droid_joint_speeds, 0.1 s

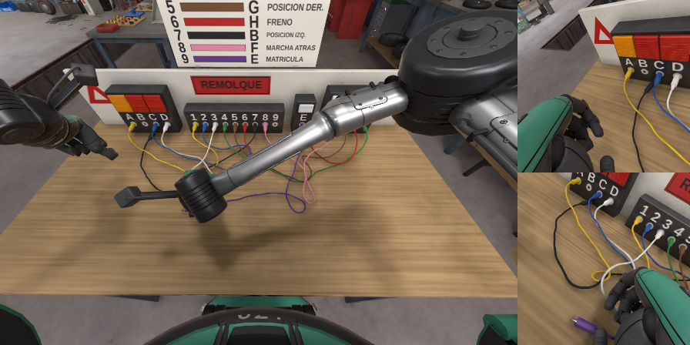R joints 104 3 -113 113 -136 64 -59, 357 168 34, -5 25 -97, 98 21 1, 13, tips 17 27 106, 17 67 108, 6 43 74, -10 40 66, -22 39 59. L joints 130 92 -123 135 -129 82 -79, 435 351 139, 19 -16 -97, -64 -77 0, 13, tips 17 -27 106, 18 -67 108, 6 -44 74, -10 -41 66, -22 -39 59. Torso joints 256. Base. Head 0 46. Camera 128 0 452, 61 0 -79, 0 -100 0

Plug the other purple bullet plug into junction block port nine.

[-0.15, -0.06, -0.13, -0.09, -0.19, -0.03, 0.10, 0.87, 0.000, 0.000, 0.000, 0.000, 0.000, 0.000, 0.000, 0.000, 0.000, 0.000, 0.000, 0.000, 0.000, 0.000, 0.000, 0.00, 0.00, 0.00, 0.01, 0.00, 0.01, 0.01, 0.86, 0.000, 0.000, 0.000, 0.000, 0.000, 0.000, 0.000, 0.000, 0.000, 0.000, 0.000, 0.000, 0.000, 0.000, 0.000, 0.000, 0.000, 0.000, 0.00, 0.00, 0.00]
